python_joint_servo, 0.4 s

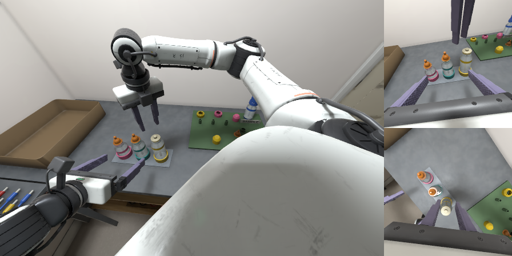R joints 95 45 -84 103 -90 96 -114, 483 -207 192, 11 -1 -99, -15 -99 0, 46. L joints 79 35 -99 122 -151 42 -121, 458 -65 133, 48 -66 -57, -81 -59 0, 128. Torso joints 377. Base. Head -47 45. Camera 125 -59 528, 48 -51 -71, -73 -68 0
right.servo_j([1.658, 0.784, -1.467, 1.794, -1.574, 1.669, -1.984])
right.gripper.move(0.046)
left.servo_j([1.377, 0.610, -1.726, 2.136, -2.632, 0.737, -2.119])
left.gripper.move(0.128)
torso.move(0.377)
base.move(0.000, 0.000, 0.000)
head.move(-0.822, 0.794)

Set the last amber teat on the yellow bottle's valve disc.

right.servo_j([1.595, 1.107, -1.457, 1.997, -1.573, 1.646, -2.062])
left.servo_j([1.378, 0.609, -1.726, 2.136, -2.632, 0.739, -2.118])
head.move(-0.820, 0.793)
